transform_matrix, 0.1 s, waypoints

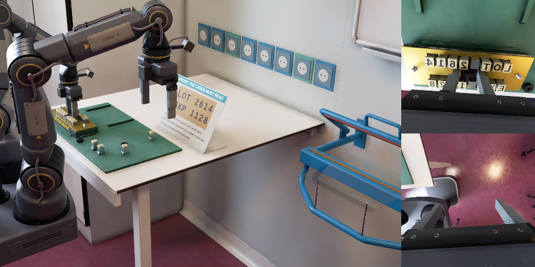R 294 -421 338, 0 0 -100, 0 -100 0, 110. L 370 315 54, -1 -1 -100, 0 -100 1, 36. Base. Camera -364 -1476 818, 55 73 -41, 80 -60 1
right matrix: 1.000 0.000 -0.002 0.294 0.000 -1.000 0.002 -0.421 -0.002 -0.002 -1.000 0.338; gripper: 0.110
left matrix: 1.000 -0.001 -0.009 0.370 -0.001 -1.000 -0.011 0.315 -0.009 0.011 -1.000 0.054; gripper: 0.036
base: 0.000 0.000 0.000

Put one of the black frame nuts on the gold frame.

right matrix: 1.000 0.000 -0.001 0.294 0.000 -1.000 0.001 -0.422 -0.001 -0.001 -1.000 0.338
left matrix: 1.000 -0.001 -0.002 0.370 -0.001 -1.000 -0.005 0.315 -0.002 0.005 -1.000 0.064
